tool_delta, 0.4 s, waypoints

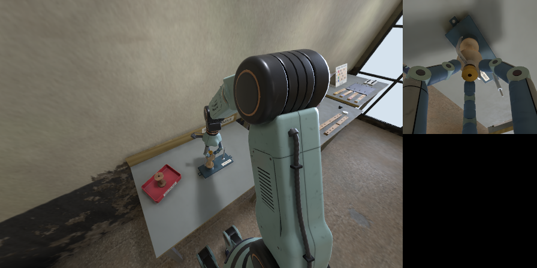R 50 569 467, -1 100 1, 55 0 83, 30, tips 0 -23 147, 20 12 147, -20 11 146. Base. Head -32 43. Camera 735, 0 68 73, 100 0 0

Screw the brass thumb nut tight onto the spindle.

R500500500500500397499i499499499m500500500 B500500500 E505501
